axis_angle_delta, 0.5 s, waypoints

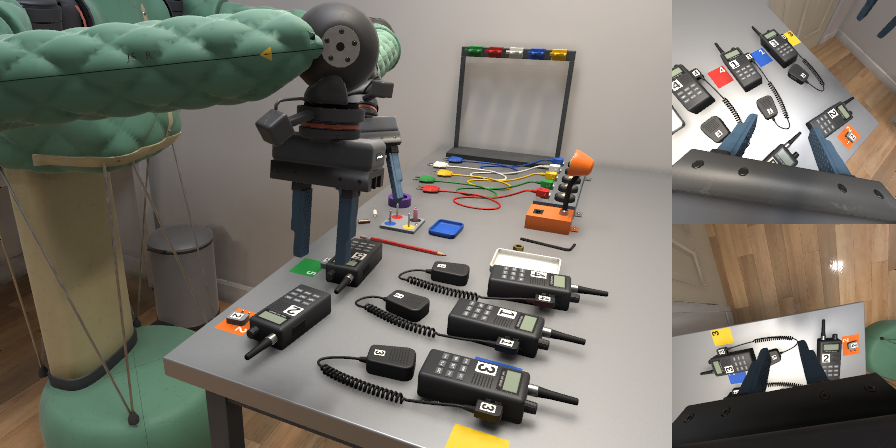R 773 -599 185, -2 -16 -99, -99 13 0, 39. L 769 -349 162, 32 -55 -78, -86 -50 0, 72. Camera 946 -1124 441, -27 89 -38, 96 29 0

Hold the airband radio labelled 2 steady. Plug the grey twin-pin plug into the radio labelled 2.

right position: -12.1 1.8 -2.3; rotation: 0.89 -0.03 0.45 4.8
left position: -8.1 -1.8 -1.6; rotation: -0.12 0.05 -0.99 22.4
